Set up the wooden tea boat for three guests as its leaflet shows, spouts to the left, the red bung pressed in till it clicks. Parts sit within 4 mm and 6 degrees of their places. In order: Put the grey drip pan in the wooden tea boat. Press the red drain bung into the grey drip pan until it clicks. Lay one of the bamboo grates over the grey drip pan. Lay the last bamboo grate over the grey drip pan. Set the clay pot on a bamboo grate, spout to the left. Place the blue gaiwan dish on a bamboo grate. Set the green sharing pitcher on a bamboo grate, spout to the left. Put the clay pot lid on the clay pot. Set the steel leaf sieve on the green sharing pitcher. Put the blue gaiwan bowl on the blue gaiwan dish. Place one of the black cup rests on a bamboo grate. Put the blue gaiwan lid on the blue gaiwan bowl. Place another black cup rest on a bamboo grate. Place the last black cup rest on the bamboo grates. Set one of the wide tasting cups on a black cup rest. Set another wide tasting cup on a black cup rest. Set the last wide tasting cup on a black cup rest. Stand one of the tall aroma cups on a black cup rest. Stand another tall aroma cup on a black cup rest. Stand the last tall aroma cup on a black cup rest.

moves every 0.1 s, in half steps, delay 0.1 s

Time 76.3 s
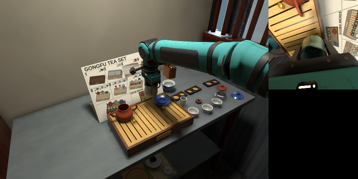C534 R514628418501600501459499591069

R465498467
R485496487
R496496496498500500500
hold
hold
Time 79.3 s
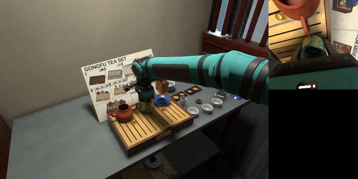C534 R508645413500600500454500589069

hold
hold
R502496500
R502486500
R502474500
R504446500
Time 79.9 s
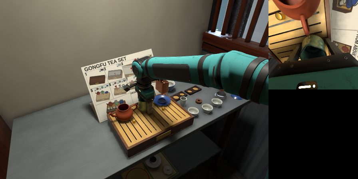C534 R508644413500600500454500589082

R510422501500502500500
R535414511500504500500
R563424524500508500500
R598452540500516500500
R624476552500522500500
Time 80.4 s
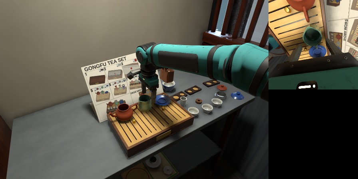C534 R515629415500600500457500590082

R642492558500528500500
R649498562500530500490
R649498562500530498500
R649498562502530498478
R649498562502532498500
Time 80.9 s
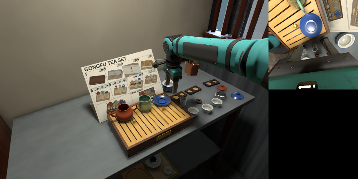C534 R546627429499600500477500597062

R649498562502532498484
R649500562500532498500
R649502562500532498493
R649506562500532498500
R649514562502532498500
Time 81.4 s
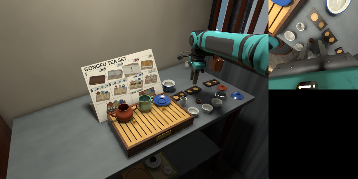C534 R579628443499600500502501600033

R647532562502530498500
R647550562502530498500
R647568562500530498500
R645576560500530498500
R634570555502526498500
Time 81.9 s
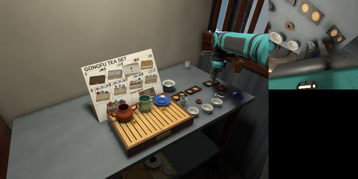C534 R612637457499600500525501597033

R617558547502520498500
R582538532502514498500
R548522519
R519508508
hold
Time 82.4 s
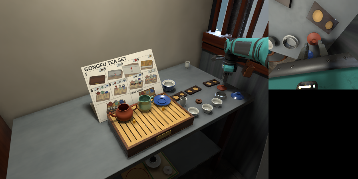C534 R633648465500600500537500593033

hold
R500498498
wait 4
R498496496
hold
hold
R498498498
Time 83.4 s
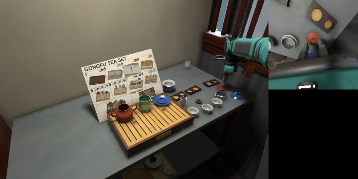C534 R633648465500600500537500593033

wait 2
R498506498
R498518500
R496528500
R498530500
R498524498
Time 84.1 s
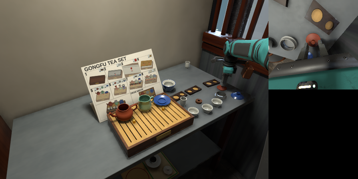C534 R633651466500600500537500593033

R500516498
R500508498
hold
hold
R500496498500500500476
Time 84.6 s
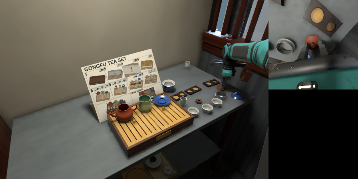C534 R633656466500600500537500593033

hold
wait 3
R498498496500500500495
hold
hold
R500498498
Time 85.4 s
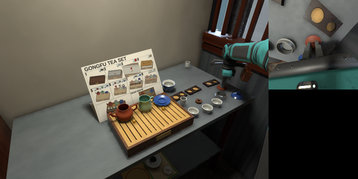C534 R633656466500600500537500593014

hold
R500496498
R500486498
R498472498
R487442493
R472414485
R439392470
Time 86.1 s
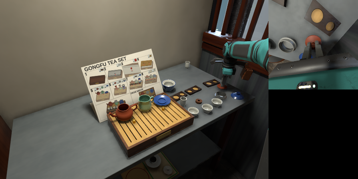C534 R632652466500600500537500593014

R405386455500498500500
R374384442500496500500
R359388434500494500500
R352408430
R350432431498494502500
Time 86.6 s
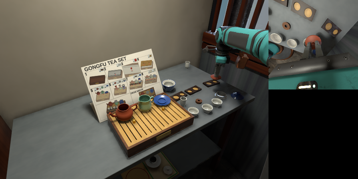C534 R611627456501600500536499593014

R348462431498494502500
R348482431498494502500
R348494431500494502500
R348498431500494502500
R348498429500494502500
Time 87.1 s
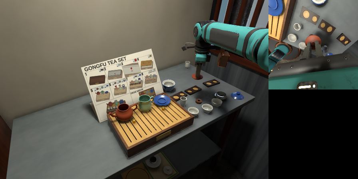C534 R578618441501600500532500595014

R348500429500494502500
R348500431500494502500
R348500431498494502500
R348500431498494502500
R350500431498494502500
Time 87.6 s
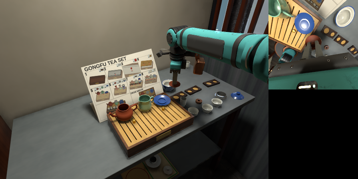C534 R544618426501600501528499596014

R350498431500494502500
R351498433500494502500
R348500431498494502500
R351500433498494502500
R355500434
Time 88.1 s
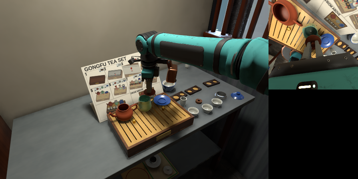C534 R510618411501600501523499597014

R367500439500496502500
R397508452
R430514467
R464520483
R485520493
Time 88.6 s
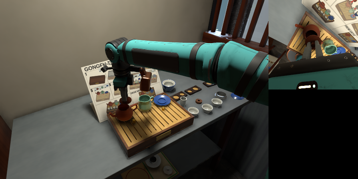C534 R484619399501600501521499598014

R498514498
hold
hold
hold
hold
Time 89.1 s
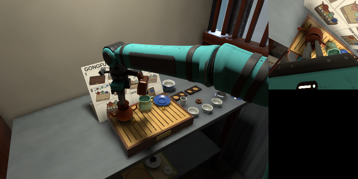C534 R482623398500600500521500598014

hold
R504498502
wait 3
R502504500
R502512500
R502520502
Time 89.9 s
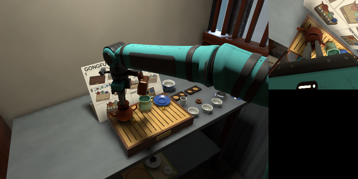C534 R482623399500600500521500598014

R502522500
R504520500
R504514498
hold
R502500500
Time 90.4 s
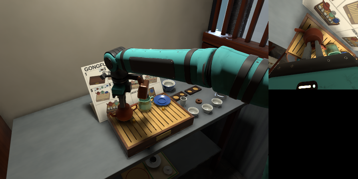C534 R482628399500600500521500598014

hold
hold
R502498498500500500513
hold
hold
hold
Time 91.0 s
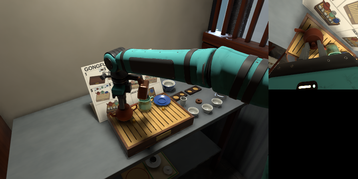C534 R482628399500600500521500598027

R502490500
R504480500
R510466501
R520454504
R548458513
R583474526
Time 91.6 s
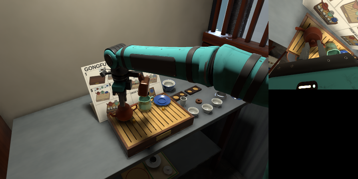C534 R483624399500600500521500598027

R618488536500500500510
R641496544
R649498547500500500516
R654498549
R654498549500500498514
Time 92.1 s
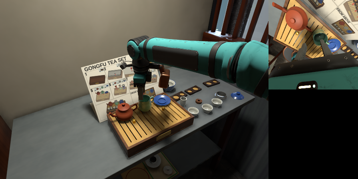C534 R508620407500600500521500598051

R655498547502500498500
R655500547502500498505
R656498549
R654498549
R654498549
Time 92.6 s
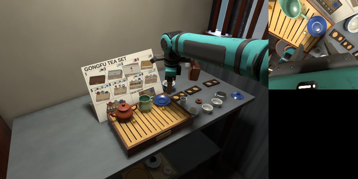C534 R542621418499600500520500598070

R654500549
R656502549
R654512549
R654526549
R654548549
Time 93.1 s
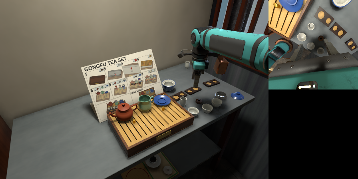C534 R573621428499600500520500598070

R654570549
R649586547
R643596546
R620590536
R587576525
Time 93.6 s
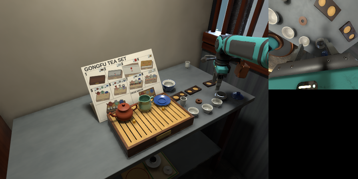C534 R610637440499600500521500598070

R550552513
R521530506
R506514501
R500504500500500500500
R500500498
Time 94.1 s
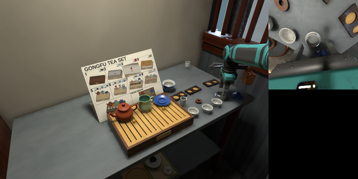C534 R622649444500600500521500598070

hold
hold
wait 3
R496496496
hold
hold
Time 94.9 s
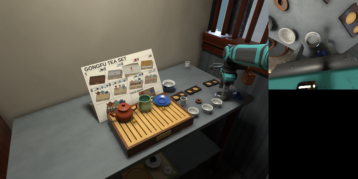C534 R622649444500600500521500598070

hold
hold
R500508498
R500518498
R500528498
R500528498
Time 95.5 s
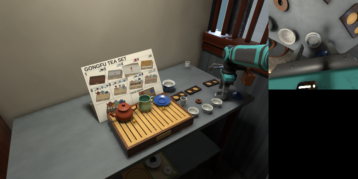C534 R622650444500600500520500598070

R498522498
R498516498
hold
R500502498
hold
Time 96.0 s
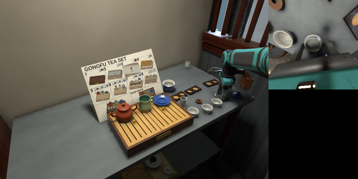C534 R621656444500600500520500598070

R500498498500500500477
hold
hold
hold
hold
hold
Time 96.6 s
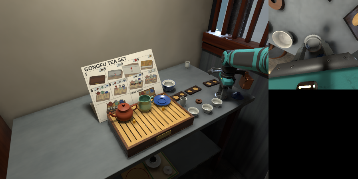C534 R622656444499600500520501598052

hold
R500498498500500500494
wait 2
R500488498
R498472498
R487442495
R473416491
R438396480
R402388470
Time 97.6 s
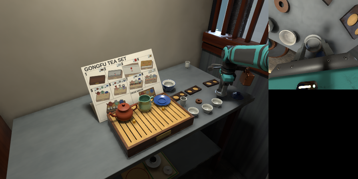C534 R620648444500600500521500598052

R371386461
R355388456
R347404455
R343424453
R343454453
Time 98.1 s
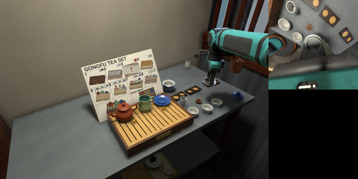C534 R593624436501600500521500598052

R343478453
R343492453
R343498453
R343500453
R343500453
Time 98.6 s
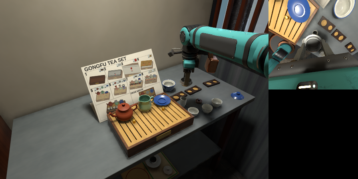C534 R558618426501600500521500598052

R343500453
R345500455
R351500457
R363500459
R394506468
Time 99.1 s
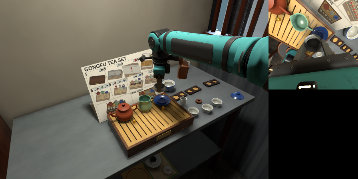C534 R523618417501600500521500598052

R428514479
R465520489
R485520495
R498512498
hold
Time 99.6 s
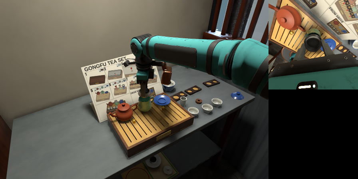C534 R508621412500600500521500598052

R502500498
hold
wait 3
R504498500
hold
R504498500
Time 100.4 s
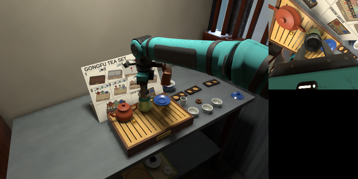C534 R508622412500600500520500598052

hold
hold
R502508500
R502516500
R502526500
R502526500
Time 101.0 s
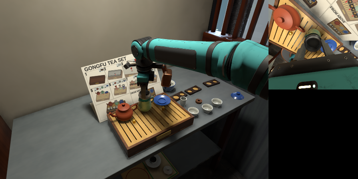C534 R508624412500600500520500598052

R502522500
R500516500
R500508498
hold
R502498498
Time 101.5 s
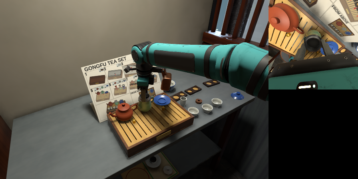C534 R508629413500600500520500598052

hold
hold
R502498500500500500514
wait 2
R502498498
R502494498
R502484498
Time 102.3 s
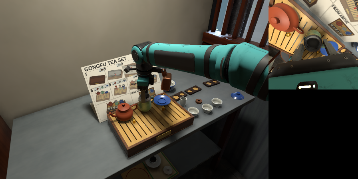C534 R508629413500600499521501598066

R504466502500498500500
R509448507500494500500
R526446523500486500505
R551460545500472500500
R581480564500460500511
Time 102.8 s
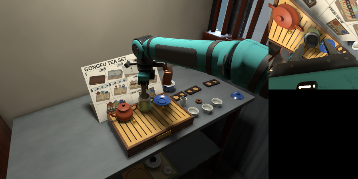C534 R510621414500600500517501599071

R606492574502450500500
R622500576502446500511
R628508578502444500500
R623524586502442500508
R614544597502442500500
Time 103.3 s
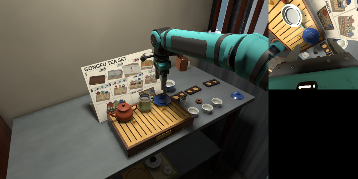C534 R532620430499600499480501598093

R592562611502442498500
R563578626502444498500
R531580630502446498500
R506572622502452500500
R493552593502462500500
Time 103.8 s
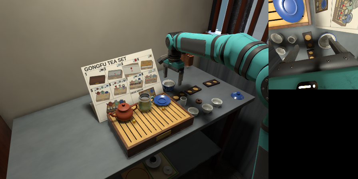C534 R550633456499600499440500580101

R490530557502476500500
R491512527504488500500
R495502509
R496500502502498500500
hold
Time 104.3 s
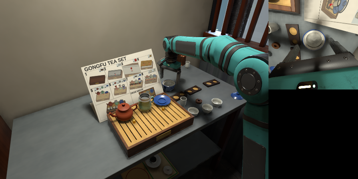C534 R549641469500600500426500567101

hold
hold
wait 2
R498496496
hold
hold
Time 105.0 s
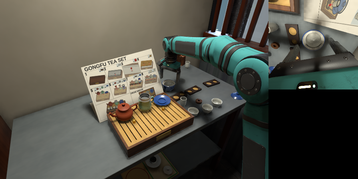C534 R549641469500600500426500567101

hold
R500510500
R498522500
R498538500
R500544498
R500544498
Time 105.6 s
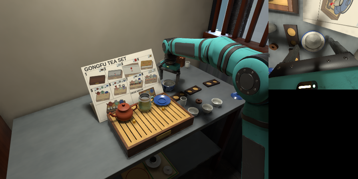C534 R549645469500600500426500567101

R500536498
R500524498
R500514498
R500506498
R500500498
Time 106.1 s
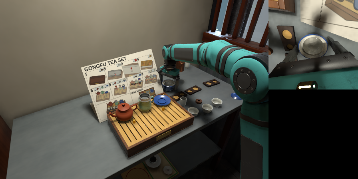C534 R549653469500600500426500567101

hold
R500496498500500500477
hold
hold
hold
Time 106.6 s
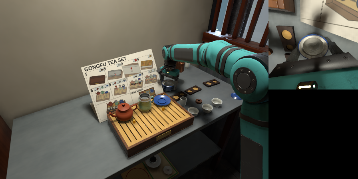C534 R549653469500600500426500567085

hold
R500498498502500500493
hold
R500498498500500500504
hold
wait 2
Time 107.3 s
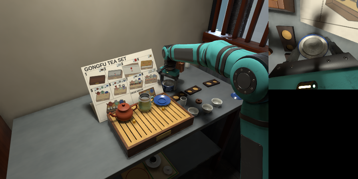C534 R549653469500600500426500567085

hold
R500488498
R500476496
R505446491
R512420479
R519400448
R518394416
